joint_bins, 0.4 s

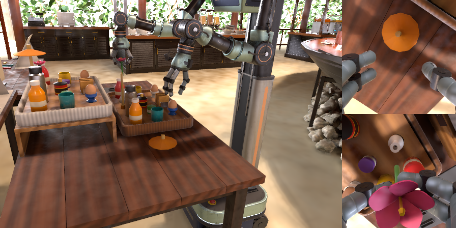R joints 31 -2 72 -1 -103 30, 578 -222 991, 0 -1 -100, 87 -50 0, 3, tips 0 -13 129, 12 7 130, -12 7 130. L joints -1 3 113 3 -99 32, 452 255 978, 21 0 -98, -84 -51 -19, 55, tips 0 37 145, 12 -35 147, -12 -36 147. Torso joints 890. Base. Camera 790 1137 1259, -32 -87 -37, -94 33 3

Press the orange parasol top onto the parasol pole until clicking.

128 126 128 126 128 128 0 128 128 128 128 128 128 128 128 128 128 131 128 132 129 129 112 128 128 128 128 128 128 128 128 128 128 126 134 133
